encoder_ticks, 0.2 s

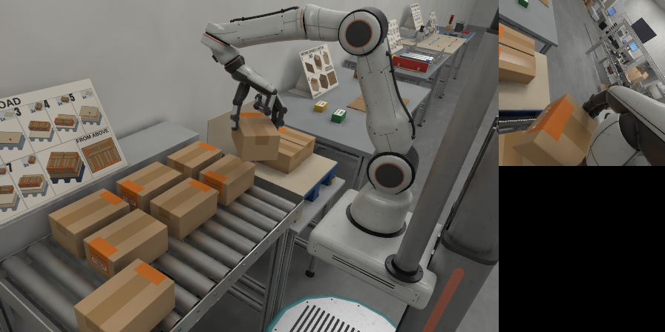R joints -7 20 88 -67 138 82, 501 -1 325, -17 18 -97, -67 -74 -2, 111, tips 21 -1 177, 34 132 178, 9 132 178, -14 61 79, -31 59 72. Torso joints 505. Base. Camera -65 935 816, 45 -73 -51, -82 -56 9
1973,2277,3045,1289,3615,2976,111,21,-1,177,34,132,178,9,132,178,-14,61,79,-31,59,72,505,0,0,2048

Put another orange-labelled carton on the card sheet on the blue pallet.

1999,2286,3046,1267,3527,2919,97,21,32,177,33,114,179,9,115,177,-14,61,79,-30,59,73,505,0,0,2048
